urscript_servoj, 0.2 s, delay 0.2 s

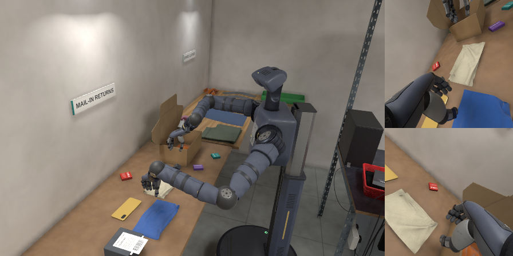R joints 89 23 -90 106 51 -90 91, 547 -29 973, 2 0 -100, 99 -13 2, 40, tips 15 19 124, 21 75 125, 4 74 125, -12 75 121, -27 76 110. L joints 51 48 -42 81 87 -71 -41, 598 276 897, 1 -2 -100, -52 85 -2, 41, tips 14 -19 124, 21 -75 125, 4 -75 126, -13 -75 122, -28 -77 109. Torso joints 674. Base. Camera 305 1367 1742, 10 -91 -41, -99 -12 3
servoj([1.5531, 0.4006, -1.5767, 1.8558, 0.8868, -1.5767, 1.5882]) # right
rq_move(148) # right
set_thumb([0.015, 0.019, 0.124]) # right
set_index([0.021, 0.075, 0.125]) # right
set_middle([0.004, 0.074, 0.125]) # right
set_ring([-0.012, 0.075, 0.121]) # right
set_little([-0.027, 0.076, 0.110]) # right
servoj([0.8898, 0.8354, -0.7352, 1.4079, 1.5106, -1.2467, -0.7174]) # left
rq_move(146) # left
set_thumb([0.014, -0.019, 0.124]) # left
set_index([0.021, -0.075, 0.125]) # left
set_middle([0.004, -0.075, 0.126]) # left
set_ring([-0.013, -0.075, 0.122]) # left
set_little([-0.028, -0.077, 0.109]) # left
set_torso([0.674])
set_base([0.000, 0.000, 0.0000])

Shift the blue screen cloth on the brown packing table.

set_thumb([0.015, 0.020, 0.124]) # right
set_little([-0.027, 0.077, 0.110]) # right
servoj([0.9033, 0.8158, -0.7230, 1.2421, 1.6457, -1.4059, -1.1205]) # left
rq_move(141) # left
set_thumb([0.015, -0.018, 0.124]) # left
set_index([0.021, -0.076, 0.125]) # left
set_middle([0.004, -0.076, 0.126]) # left
